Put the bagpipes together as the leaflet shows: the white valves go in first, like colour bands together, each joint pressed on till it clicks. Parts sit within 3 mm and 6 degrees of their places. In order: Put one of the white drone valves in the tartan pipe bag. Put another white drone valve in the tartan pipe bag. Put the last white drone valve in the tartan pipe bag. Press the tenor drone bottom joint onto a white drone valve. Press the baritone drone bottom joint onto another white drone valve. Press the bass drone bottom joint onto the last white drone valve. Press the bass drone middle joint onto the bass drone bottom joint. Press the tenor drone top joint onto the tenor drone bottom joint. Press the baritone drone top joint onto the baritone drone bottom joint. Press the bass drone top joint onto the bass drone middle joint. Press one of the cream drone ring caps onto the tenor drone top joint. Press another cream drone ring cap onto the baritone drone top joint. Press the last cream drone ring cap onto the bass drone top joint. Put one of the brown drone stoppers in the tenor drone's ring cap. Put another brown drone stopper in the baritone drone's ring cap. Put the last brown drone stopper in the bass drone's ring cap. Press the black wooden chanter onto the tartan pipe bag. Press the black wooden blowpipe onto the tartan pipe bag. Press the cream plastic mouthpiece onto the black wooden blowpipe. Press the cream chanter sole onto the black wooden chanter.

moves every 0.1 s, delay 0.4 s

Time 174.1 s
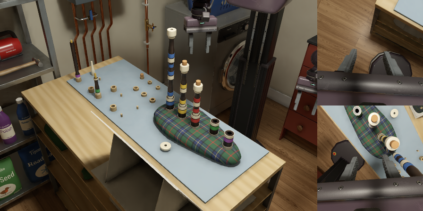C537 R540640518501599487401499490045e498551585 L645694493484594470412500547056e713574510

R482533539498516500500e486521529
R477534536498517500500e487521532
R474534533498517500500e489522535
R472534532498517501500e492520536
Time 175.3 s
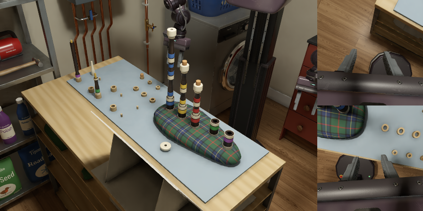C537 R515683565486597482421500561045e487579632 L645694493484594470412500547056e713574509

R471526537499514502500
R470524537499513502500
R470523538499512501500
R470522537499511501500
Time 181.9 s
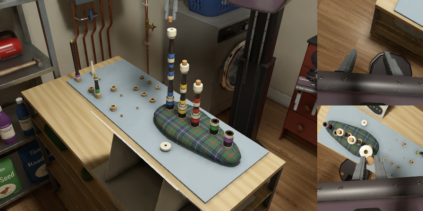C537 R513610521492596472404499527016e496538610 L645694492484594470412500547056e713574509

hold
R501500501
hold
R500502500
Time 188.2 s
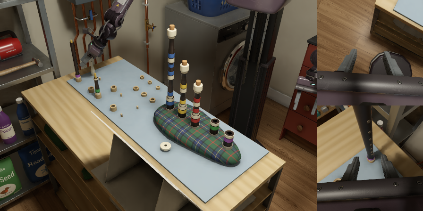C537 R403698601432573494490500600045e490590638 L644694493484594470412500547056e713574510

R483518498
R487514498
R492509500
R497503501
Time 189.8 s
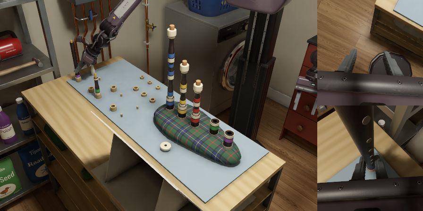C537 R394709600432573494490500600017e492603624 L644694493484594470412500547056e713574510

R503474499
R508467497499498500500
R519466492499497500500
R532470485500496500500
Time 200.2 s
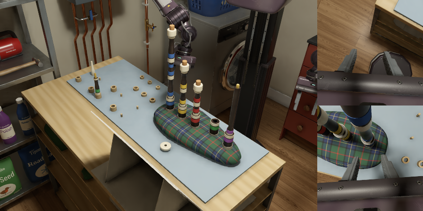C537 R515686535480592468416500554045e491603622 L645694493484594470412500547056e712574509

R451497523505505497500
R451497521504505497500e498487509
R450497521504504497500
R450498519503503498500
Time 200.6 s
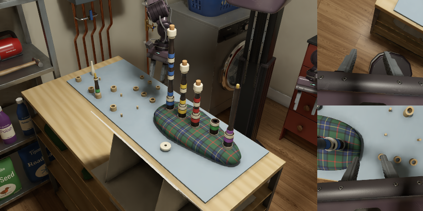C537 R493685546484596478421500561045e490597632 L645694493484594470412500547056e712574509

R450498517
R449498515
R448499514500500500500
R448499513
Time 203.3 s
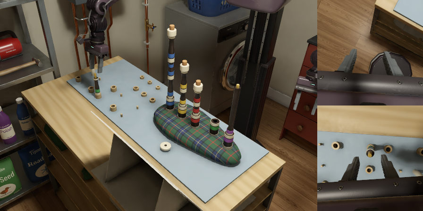C537 R428690564487598485425500566045e489595620 L645694493484594470412500547056e712573509

R501505500
hold
hold
R501498501500500500460
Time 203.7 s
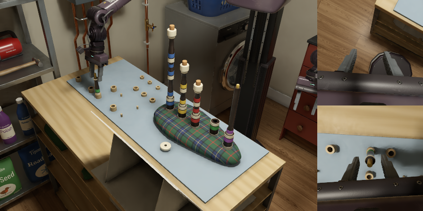C537 R427699562487598485425500566045e491600613 L644694493484594470412500547056e712573509

R501499501500500500460
R501499501500500500460
R501499501500500500462
hold
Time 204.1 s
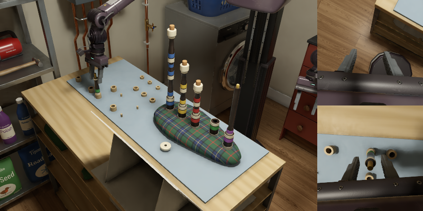C537 R427700562487598485425500566045e491600612 L645694493484594470412500547056e712573509

hold
R502497501
R502489501e497492504
R502479501
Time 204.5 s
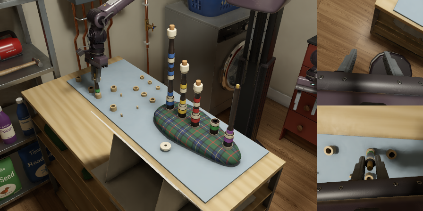C537 R427700562487598485425500566019e491600612 L644694493484594470412500547056e712573509

R504470497
R508467491
R516471480
R524479469
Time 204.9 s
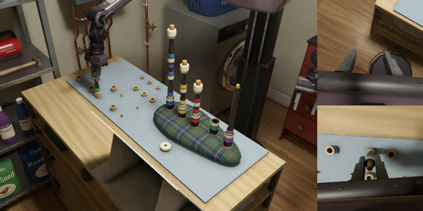C537 R427696562487598485425500566019e489597615 L644694493484594470412500547056e712573509

R530486461500497500500
R533491458500494500500
R535493458500491500500
R536493460500489500500
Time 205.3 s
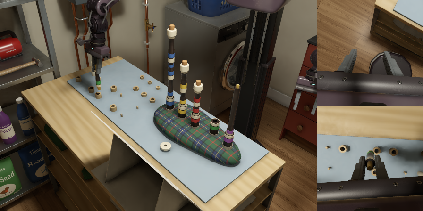C537 R433684553487598485425500566019e488593617 L644694493484594470412500547056e712573509

R536491461500487500500e503496474
R536489461500486500500
R537487462500485500500
R538486463500484500500
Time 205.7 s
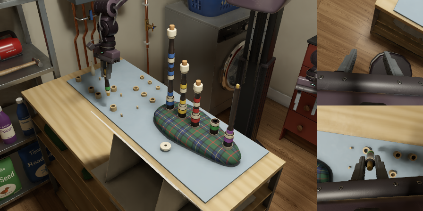C537 R448681535489598484417500556019e489594609 L644694493484594470412500547056e712573509

R538485463499483500500
R537485464500482500500
R537485464500482500500
R537486463500482500500
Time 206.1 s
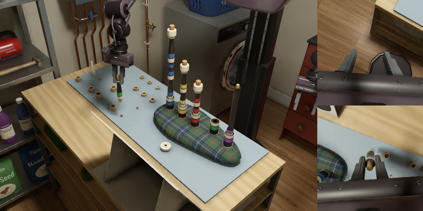C537 R464676517493598482407500536019e491592599 L645694493484594470412500547056e712573509

R536487463500483500500
R537488463500484500500
R539489464499484500500
R540490466499485500500
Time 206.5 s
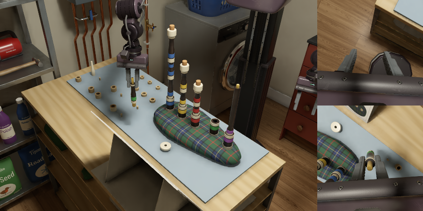C537 R480670500498598480400500509019e496589585 L645694493484594470412500547056e712573509

R543492471500486500500
R546493476500488500500
R549495482500490500500e526494479
R551498489500492500500
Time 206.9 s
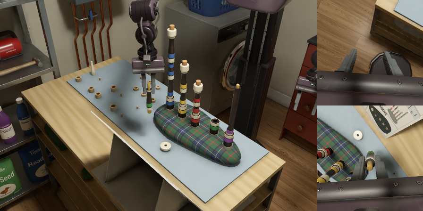C537 R497665483503598480401500485019e507586569 L645694492484594470412500547056e712573509

R553499497
R554500503
R553502507
R552503509500499499500
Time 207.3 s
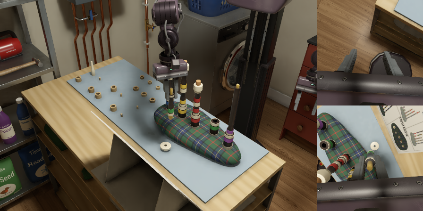C537 R518664474506598482405500469019e517584560 L645694493484594470412500547056e712573509

R547505510
R540506511
R528506509
R517507507
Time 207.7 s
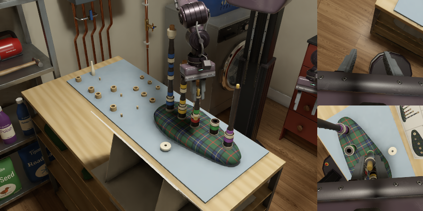C537 R541664475506598481405500468019e519588559 L645694493484594470412500547056e712573509

R507504504
hold
R500499502
hold
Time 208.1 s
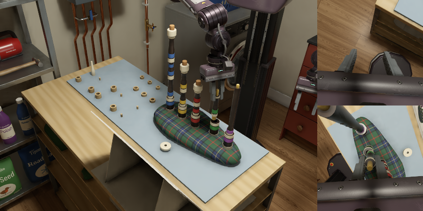C537 R555668478507598482405500468019e522592558 L645694493484594470412500547056e712574509

hold
R500501503
R499503504
R499504503
R499505502
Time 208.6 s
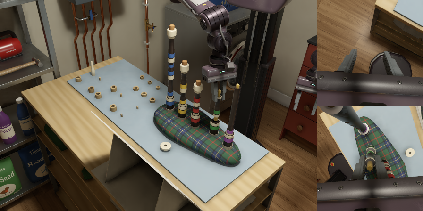C537 R555668478507598482405500468019e522592558 L645694493484594470412500547056e712574509

R500505502
R500504502
R500504502
R500505502
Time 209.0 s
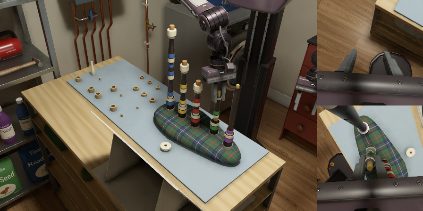C537 R555670479507598482405501468019e522593559 L645694493484594470412500547056e712574509

R500505502
R500504502
R500504502
R500505502
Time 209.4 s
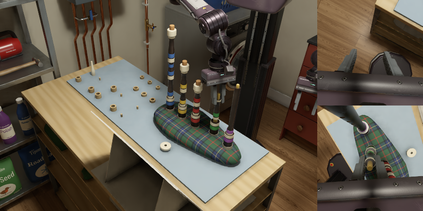C537 R555672479507598482405500468019e522594559 L645694493484594470412500547056e712574509

R500505502
R500505502
R500506502
hold
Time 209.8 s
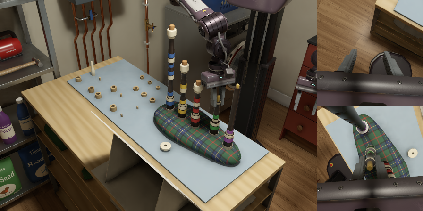C537 R555675479507598482405500468019e522595559 L645694493484594470412500547056e712574509

hold
R500503502
R500501502500500500526
R500500502
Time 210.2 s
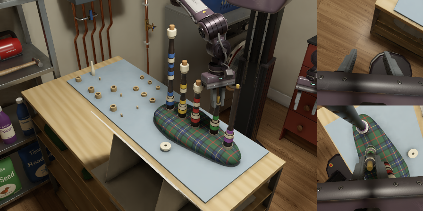C537 R555675479506598481405500468019e523595559 L645694493484594470412500547056e712574509

hold
hold
hold
hold
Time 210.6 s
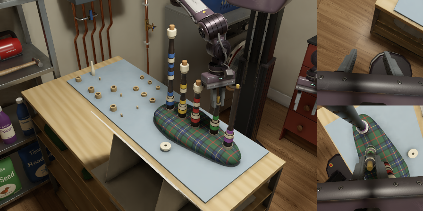C537 R555675479506598482405500468019e522595559 L645694493484594470412500547056e712574509

R499497502
R499487503e498491499
R500475505e494485500
R499462510e488476502
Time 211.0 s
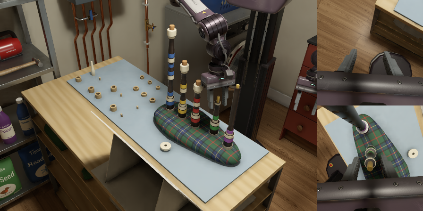C537 R555675479506598482405500468045e522596559 L645694492484594470412500547056e712574509

R499454516e483464504
R498459526e478460510
R497470537e475462516
R494485547e471475523
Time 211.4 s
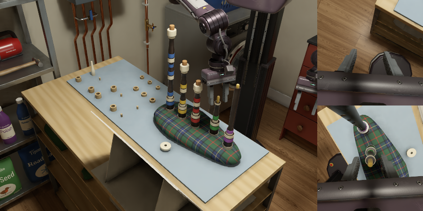C537 R555668480506598481405500468045e519589559 L645694492484594470412500547056e712573509

R492498553e471494529
R489510554e472505533
R486517552500501500500 Le501501500
R481521550500503500500
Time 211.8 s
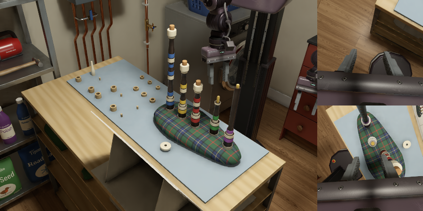C537 R554652492506598481405499468045e507574567 L645694493484594470412500547056e712574509

R478522548500505499500
R472520543499507499500
R466519540498509500500e483508551
R460517536498511500500e486504554
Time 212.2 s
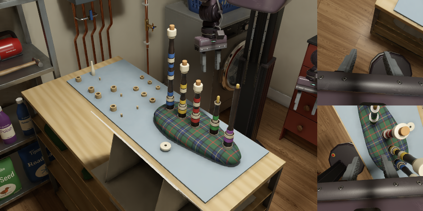C537 R549657514506598480405499469045e495578584 L645694493484594470412500547056e712574509

R456514532497513499500e491503557
R453512529497514499500e496501555
R452511527497515500500e500498550
R451510526497516500500
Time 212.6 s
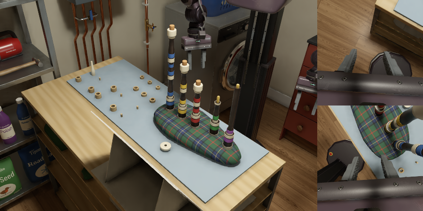C537 R536666532504597478402499481045e487582607 L645694493484594470412500547056e712574509

R451510526497516500500
R451510527497517501500
R452511528496517501500
R455512530496517501500
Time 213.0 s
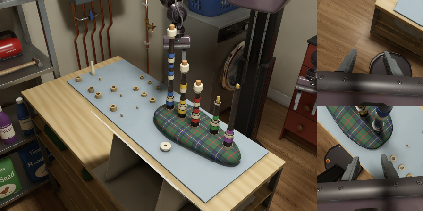C537 R515672545499596473400500503045e487581630 L645694493484594470412500547056e712574509

R457513534496518502500
R459514536496518502500
R461515538497518502500
R462516539497518502500
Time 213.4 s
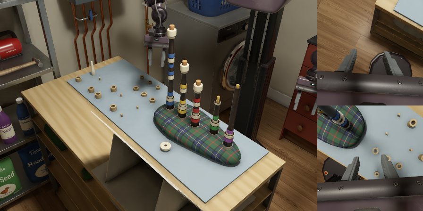C537 R493677557491595470404500528045e491580648 L645694493484594470412500547056e712574509

R463517540497518502500
R464517540497517502500
R464516540497517503500
R462515539498516503500
